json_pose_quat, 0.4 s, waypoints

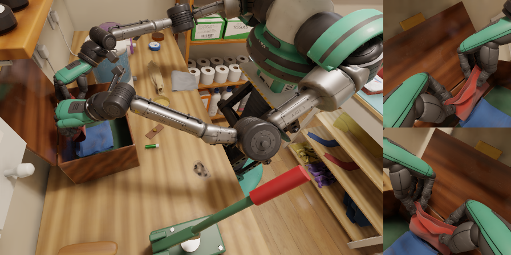R 710 -46 157, 21 28 -94, 89 34 30, 3, tips 16 35 125, 22 54 127, 4 52 126, -13 48 122, -28 49 109. L 700 37 160, 23 -27 -93, -92 26 -30, 0, tips 17 -37 126, 24 -53 127, 6 -50 127, -13 -47 122, -28 -48 109. Base. Camera 547 470 614, -28 -57 -78, -94 33 10
{"right": {"position": [0.710, -0.046, 0.157], "rotation": [0.008, 0.547, 0.818, 0.178], "gripper": 0.003, "thumb": [0.016, 0.035, 0.125], "index": [0.022, 0.054, 0.127], "middle": [0.004, 0.052, 0.126], "ring": [-0.013, 0.048, 0.122], "little": [-0.028, 0.049, 0.109]}, "left": {"position": [0.700, 0.037, 0.160], "rotation": [0.012, -0.582, 0.792, -0.182], "gripper": 0.000, "thumb": [0.017, -0.037, 0.126], "index": [0.024, -0.053, 0.127], "middle": [0.006, -0.050, 0.127], "ring": [-0.013, -0.047, 0.122], "little": [-0.028, -0.048, 0.109]}, "base": [0.000, 0.000, 0.000]}

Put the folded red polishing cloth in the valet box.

{"right": {"position": [0.717, -0.047, 0.139], "rotation": [0.012, 0.548, 0.817, 0.178], "gripper": 0.000, "thumb": [0.018, 0.067, 0.111], "index": [0.019, 0.034, 0.118], "middle": [0.005, 0.044, 0.122]}, "left": {"position": [0.708, 0.040, 0.141], "rotation": [0.015, -0.583, 0.792, -0.182], "thumb": [0.019, -0.070, 0.111], "index": [0.019, -0.032, 0.117], "middle": [0.005, -0.039, 0.121], "ring": [-0.013, -0.048, 0.122], "little": [-0.028, -0.049, 0.109]}}
